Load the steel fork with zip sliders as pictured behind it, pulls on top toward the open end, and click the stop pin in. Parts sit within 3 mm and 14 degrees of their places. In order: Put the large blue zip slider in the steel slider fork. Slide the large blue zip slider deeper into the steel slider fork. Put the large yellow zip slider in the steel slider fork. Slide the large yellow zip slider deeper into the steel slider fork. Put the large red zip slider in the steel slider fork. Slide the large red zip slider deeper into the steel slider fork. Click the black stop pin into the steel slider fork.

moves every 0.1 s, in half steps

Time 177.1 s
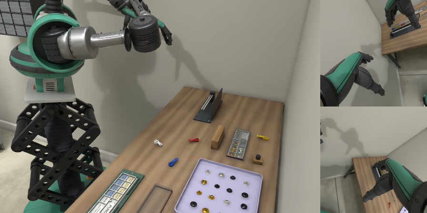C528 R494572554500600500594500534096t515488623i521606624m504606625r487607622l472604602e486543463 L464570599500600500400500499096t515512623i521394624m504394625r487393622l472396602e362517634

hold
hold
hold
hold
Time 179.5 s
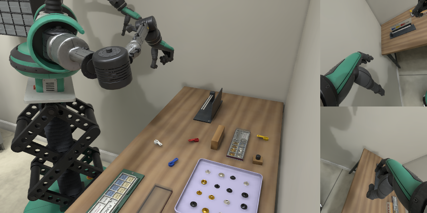C528 R499591516500600500557500582026t516518607i516574608m507543574r490540567l479539560e466555417 L464570598500600500400500500096t515512623i521394624m504394625r487393622l472396602e362517634

R515550397500454500500t500505499i501496499m500500499r500500499l500501499
R515550397500452500500t500502500i500499500m499500500
R515550397500452500500t500503500i500497500m500500499
R515550397500452500500t501506499i501493498m500500497r500500497l500500498
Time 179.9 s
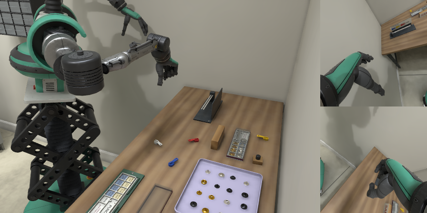C528 R502601495500600501528500596021t516521606i517571607m506543574r490540566l479539559e450554404 L464570598500600500400500500096t515512623i521394624m504394625r487393622l472396602e362517634

R513552398498452501500t500499500i500501500m500500501r500500501l500500501
R513552398497452499500t500498500m500500501r500500501
R514550400499452498500l500500501
R513550398500450500500
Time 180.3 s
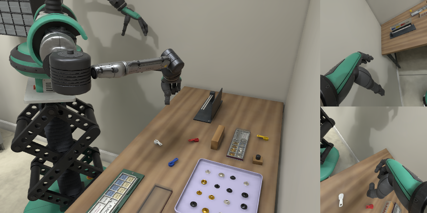C528 R504611475500600500496500600022t516521606i517573607m506543574r490540566l478539560e443552401 L464570598500600500400500500096t515512623i521394624m504394625r487393622l472396602e362517634

R513550398498450501500
R513550398498450501500
R514550400499452498500
R514552400499452498500
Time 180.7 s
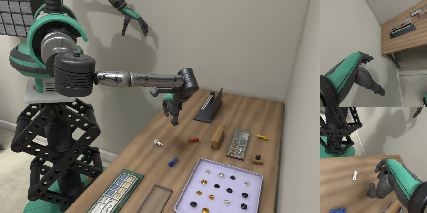C528 R507621454500600501463499593022t517521606i517573607m506543574r490540566l478539559e445554401 L464570598500600500400500500096t515512623i521394624m504394625r487393622l472396602e362517634

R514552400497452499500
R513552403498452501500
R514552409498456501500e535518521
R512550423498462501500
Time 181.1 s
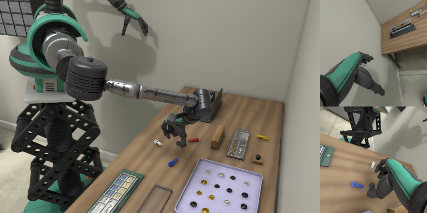C528 R510632435500600501437499577022t517521606i517573607m506543574r490540566l478539559e451558405 L464570598500600500400500500096t515512623i521394624m504394625r487393622l472396602e362517634

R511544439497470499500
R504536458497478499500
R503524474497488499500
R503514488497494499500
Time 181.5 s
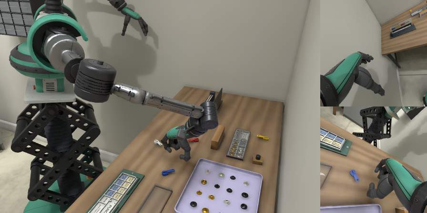C528 R511638427500600501427499569022t517521606i517573607m506543574r490540566l478539559e455561408 L464570598500600500400500500096t515512623i521394624m504394625r487393622l472396602e362517634

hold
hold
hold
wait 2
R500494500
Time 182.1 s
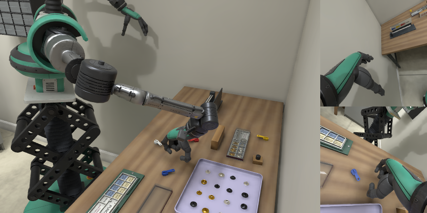C528 R511639427500600500427500568022t517521606i517573607m506543574r490540566l478539559e456561408 L464570598500600500400500500096t515512623i521394624m504394625r487393622l472396602e363517634

R500488500
R500482500
R500480500
R500480500
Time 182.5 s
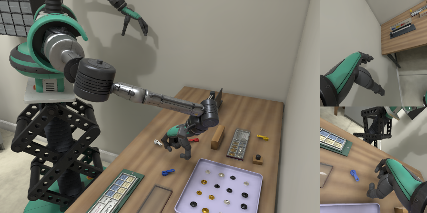C528 R511636427500600500427500568022t517521606i517573607m506543574r490540566l478539559e455560408 L464570598500600500400500500096t515512623i521394624m504394625r487393622l472396602e363517634

R500484500
R500490500
hold
hold
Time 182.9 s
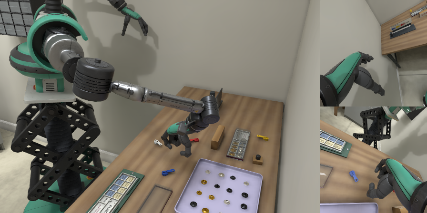C528 R511634427500600500427500568022t517521606i517573607m506543574r490540566l478539559e455560407 L464570598500600500400500500096t515512623i521394624m504394625r487393622l472396602e363517634

hold
B499503500
B497513499
B495527499
B493537498
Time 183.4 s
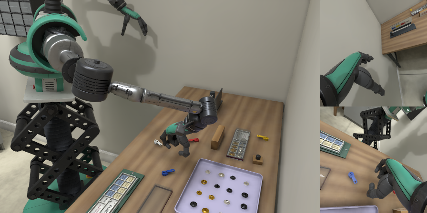C528 R509635429500600501427499568022t517521606i517573607m506543574r490540566l478539559e452560411 L462570601500600501400500500096t515512623i521394624m504394625r487393622l472396602e360517638

B492539499
B493532499
B496519500
hold
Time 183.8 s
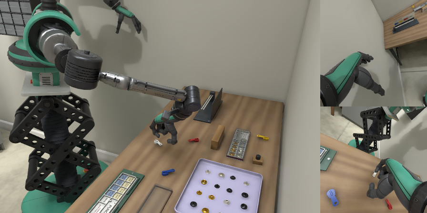C528 R500633443501600499427501568022t517521606i517573607m506543574r490540566l478539559e445560422 L454570615501600500400501500096t515512623i521394624m504394625r487393622l472396602e353517650

hold
hold
hold
hold
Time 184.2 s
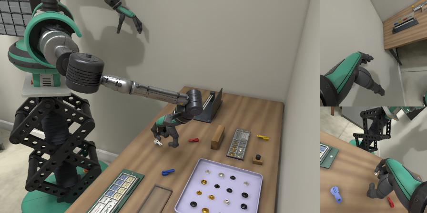C528 R502634441500600500427500568022t517521606i517573607m506543574r490540566l478539559e445560422 L456570612500600501400500500096t515512623i521394624m504394625r487393622l472396602e354517649

hold
hold
hold
hold
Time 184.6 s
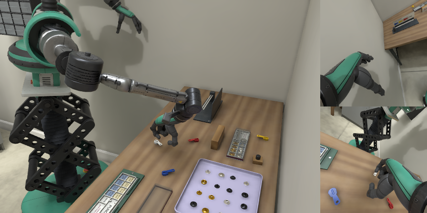C528 R501634442500600500427500568022t517521606i517573607m506543574r490540566l478539559e445560422 L455570613500600500400500500096t515512623i521394624m504394625r487393622l472396602e354517650

hold
R500500491500506500500
R502502477500512500500
R506504453500524500500
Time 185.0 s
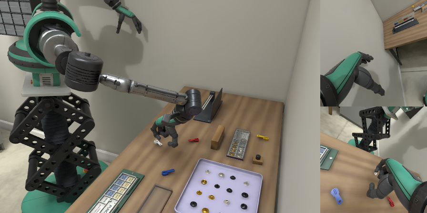C528 R501634440500600500429500570022t517521606i517573607m506543574r490540566l478539559e444560422 L455570613500600500400500500096t515512623i521394624m504394625r487393622l472396602e354517650

R509506431500534500500
R510508413500546500500
R511512406500550500500
R510514413500548500500
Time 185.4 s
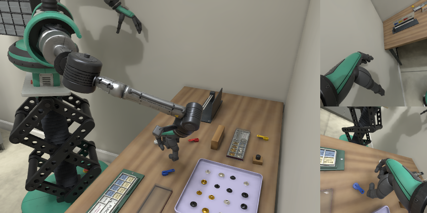C528 R503636424500600500453500588022t517521606i517573607m506543574r490540566l478539559e444560422 L455570613500600500400500500096t515512623i521394624m504394625r487393622l472396602e354517650

R508514429499538498500
R507512454497524499500
R503510474497514499500
hold
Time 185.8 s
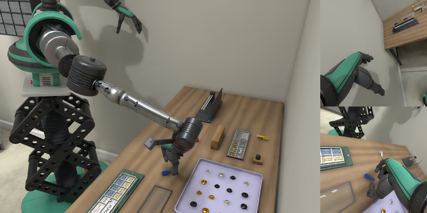C528 R505638413500600500471500596022t517521606i517573607m506543574r490540566l478539559e446563423 L455570613500600500400500500096t515512623i521394624m504394625r487393622l472396602e354517650

hold
hold
hold
R500500500
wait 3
R500502500
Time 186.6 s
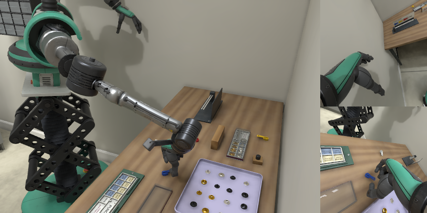C528 R505639413500600499472501596022t517521606i517573607m506543574r490540566l478539559e446563423 L455570613500600500400500500096t515512623i521394624m504394625r487393622l472396602e354517650

R498506501503500501500
R496510502
R495510503
R495510503
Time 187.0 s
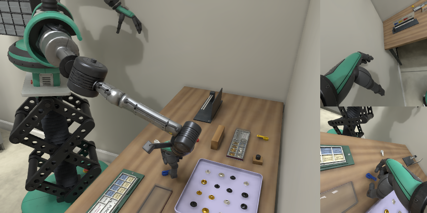C528 R504641413500600501472499596022t517521606i517573607m506543574r490540566l478539559e446564424 L455570613500600500400500500096t515512623i521394624m504394625r487393622l472396602e354517650

R495510503
R495510503503500501500
R495510503
R496512502
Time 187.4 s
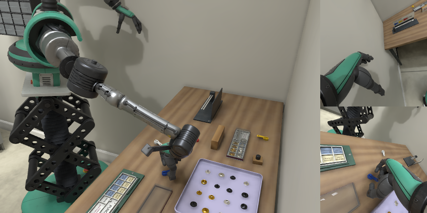C528 R503643414499600502472498596022t517521606i517573607m506543574r490540566l478539559e446565424 L455570613500600500400500500096t515512623i521394624m504394625r487393622l472396602e354517650

R496512502
R497510504502500499500
R495510503
R495510503
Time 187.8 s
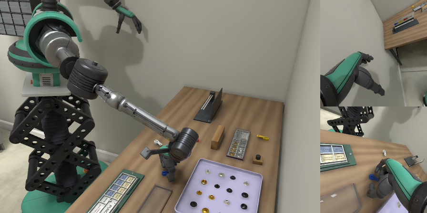C528 R502645414500600503472497596022t517521606i517573607m506543574r490540566l478539559e446566424 L455570613500600500400500500096t515512623i521394624m504394625r487393622l472396602e354517650

R496508502
R498506501501500502500
R498506501
R500506500
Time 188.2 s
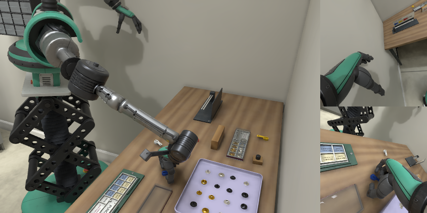C528 R502647414499600503472497596022t517521606i517573607m506543574r490540566l478539559e446567425 L455570613500600500400500500096t515512623i521394624m504394625r487393622l472396602e354517650

R500506500
R500506500
R500506500
R500500500
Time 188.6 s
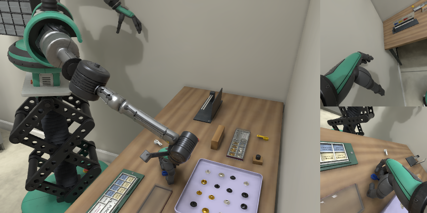C528 R502648414499600503472497596022t517521606i517573607m506543574r490540566l478539559e447568425 L455570613500600500400500500096t515512623i521394624m504394625r487393622l472396602e354517650

hold
Rt500500501
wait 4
R500502500t500499500
R498506501
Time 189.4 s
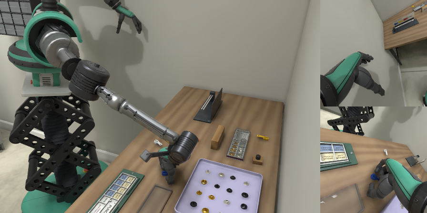C528 R502647414499600503472497596022t517521606i517573607m506543574r490540566l478539559e447567425 L455570613500600500400500500096t515512623i521394624m504394625r487393622l472396602e354517650

hold
hold
hold
Rt501504501i501495501
R500506500
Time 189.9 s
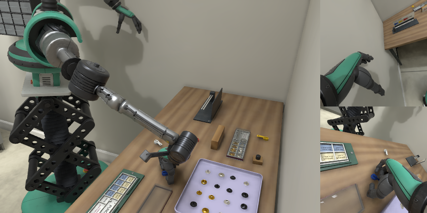C528 R502647414499600503472497596021t516521606i517571608m506543574r490540566l478539559e447567425 L455570613500600500400500500096t515512623i521394624m504394625r487393622l472396602e354517650

R500508500
Rt501504500i500495500
Ri500495500
R499510503i500495500
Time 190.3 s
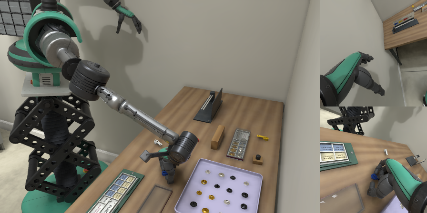C528 R502648414499600503472497596015t517524605i518565607m506543574r490540566l478539559e447568425 L455570613500600500400500500096t515512623i521394624m504394625r487393622l472396602e354517649

Rt500503501i500496501
Rt500504501i500496501
Ri500496501
Rt501504501i501495501
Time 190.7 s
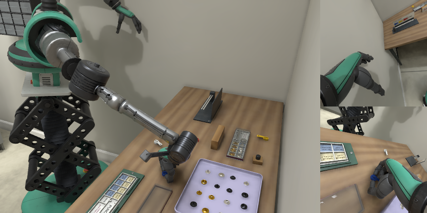C528 R502648415499600503472497596009t517528606i518561607m506543574r490540566l478539559e447568425 L455570613500600500400500500096t515512623i521394624m504394625r487393622l472396602e354517650

Rt501504501
Rt501504501i501496501
R499510498500500500500t501500500i500499500
Rt500503499i500497498m500500499r500501499l501500499
Rt501506498i501494497m500500497r500500497l501500497
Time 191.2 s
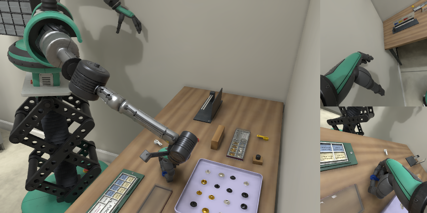C528 R502648415499600503472497596005t517531605i519559607m506543573r490540565l479539559e447568425 L455570613500600500400500500096t515512623i521394624m504394625r487393622l472396602e354517650

Ri501493497
Rt501506498i501492497m500500497r500500497
Rm500500497r500500497l501500498
Rm500500497l501501498
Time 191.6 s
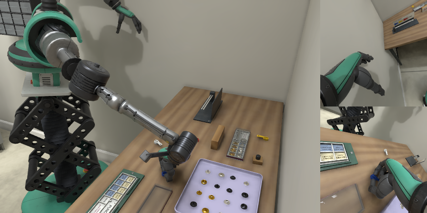C528 R502648414499600503472497596004t517532606i518559607m506543570r490540562l479539556e447568425 L455570613500600500400500500096t515512623i521394624m504394625r487393622l472396602e354517649

Rm500500497r500500497l500500498
Rm500500497r500500497l500500498
R502500499
R500498500m500500497r500501498l500501498
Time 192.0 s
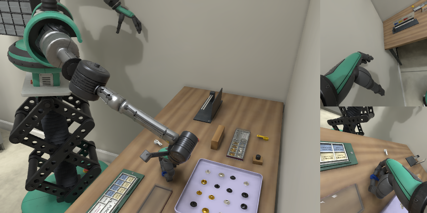C528 R502647414499600503472497596004t518532606i518559608m506543566r490540559l479540553e447568425 L455570613500600500400500500096t515512623i521394624m504394625r487393622l472396602e354517650

R500496500
R498484501t499502498i501494497m500501498r500501498l500501498
R499470503t499500499i501495498r500501499
R501454502500502500500r499502499
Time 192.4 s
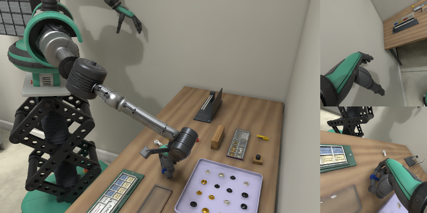C528 R502645415499600503472497596005t518532606i518559608m506544564r490541557l478541552e445565424 L455570613500600500400500500096t515512623i521394624m504394625r487393622l472396602e354517650

R503444505500506500500m500500501r499502500l500500501
R509444518500518500500
R514454533500530500500
R523470553500546500500
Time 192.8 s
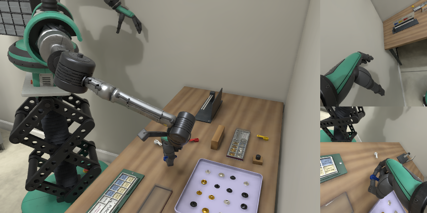C528 R504634419499600502487498599005t517531606i518559608m506544565r490543557l478541552e439559419 L455570613500600500400500500096t515512623i521394624m504394625r487393622l472396602e354517650

R528484568500560500500t500502499r500500501
R533494577502568499500t500503498i501495497r501500500
R534498581501572497500t500504498i501494497m500501499r500500499l501501499
R534500581499574498500t500504497
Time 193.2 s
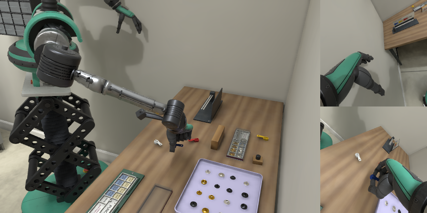C528 R511632435500600502533498594005t518532606i518559608m506545564r490543557l478541552e431553415 L455570613500600500400500500096t515512623i521394624m504394625r487393622l472396602e354517650

R534500581500574500500t500505497i502492496
R533500577500570500500t500505497m500500499l500500499
R532500576499566498500r500501499
R529500570499560498500
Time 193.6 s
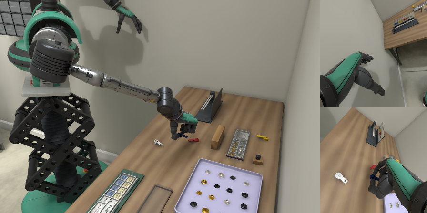C528 R516633448500600501569499572005t518532607i519559608m506545563r490543556l478542551e428549413 L455570613500600500400500500096t515512623i521394624m504394625r487393622l472396602e354517649

R528498562502554499500
R526498559502550499500
R524500559500550500500t499504497i500492496
R524500559500552500500t500505497
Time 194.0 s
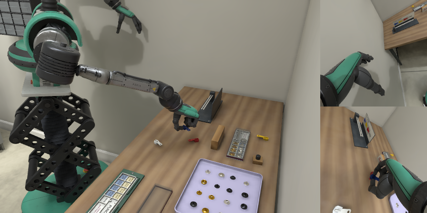C528 R522633462500600501592500540005t517532607i518559608m506545563r490543556l478542551e431551415 L455570613500600500400500500096t515512623i521394624m504394625r487393622l472396602e354517650

R527500560500556500500i501491495
R532498567500562500500
R536498576498570501500
R538498579497574499500e579566558
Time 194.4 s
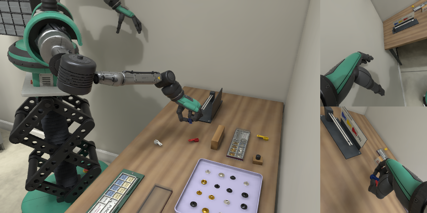C528 R528632476500600501600500497005t518532607i518559608m506545563r490543556l478542551e440560420 L455570613500600501400500500096t515512623i521394624m504394625r487393622l472396602e354517649

R539498581497574499500
R538498579499572498500
R535502578500572500500
R530506568498562501500
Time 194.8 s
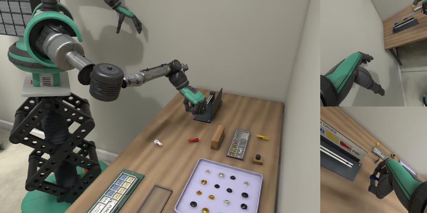C528 R536633491501600501586500449005t518532607i518559608m506545563r490543556l478542551e456573436 L455570613500600501400500500096t515512623i521394624m504394625r487393622l472396602e354517650

R521510554499550503500
R514512533499532503500
R509510518498518501500t499504497i501492496
R503506505t499501498i501495497
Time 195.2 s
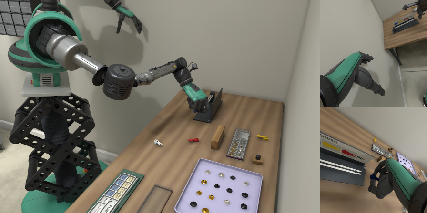C528 R539635498500600500574500433005t517532607i518559608m506545563r490543556l478542551e464579450 L455570613500600500400500500096t515512623i521394624m504394625r487393622l472396602e354517650

Ri501495498l500500501
Rt499500499m500500501r500499501
hold
R500500500t500501499m500500502r500499501l501499501
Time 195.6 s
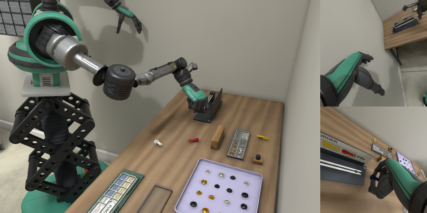C528 R538635498500600500574500433006t517531606i518558608m506545564r490542557l478542552e464579450 L455570613500600500400500500096t515512623i521394624m504394625r487393622l472396602e354517650

hold
hold
R501500502
R503502505500502500500
